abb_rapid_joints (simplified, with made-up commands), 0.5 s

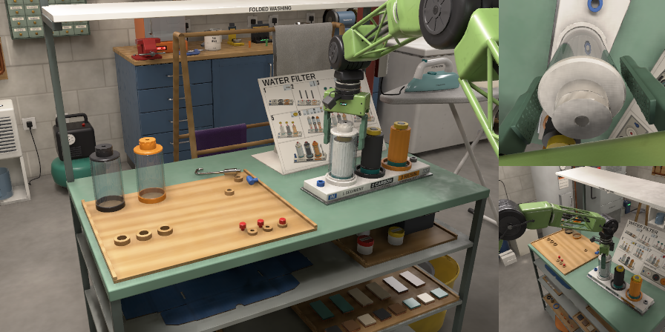R joints 9 47 66 0 67 -137, 1027 -151 141, 0 0 -100, 79 62 0, 85. Torso joints 546. Base. Camera -56 568 592, 86 -35 -38, -38 -92 0
MoveAbsJ [8.9,47.2,66.0,0.0,66.8,-137.0], v10, fine, tool0;
g_MoveTo 85.4;
Set_torso [546.0];
Set_base [0.0,0.0,0.0];

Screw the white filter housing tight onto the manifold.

MoveAbsJ [8.9,47.2,66.0,0.0,66.8,-136.7], v10, fine, tool0;
g_MoveTo 61.4;
Set_base [0.0,0.1,0.0];
